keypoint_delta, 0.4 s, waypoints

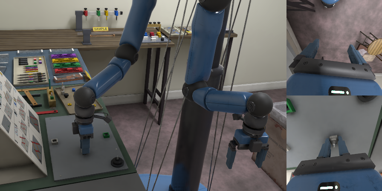R -171 771 1040, 0 100 0, 33 0 -94, 27. L 388 666 867, 0 100 0, 99 0 15, 94. Base. Camera 1604, 3 45 89, 100 -7 0

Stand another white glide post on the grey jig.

R500493500498500504501500496 L500500500 B500500500
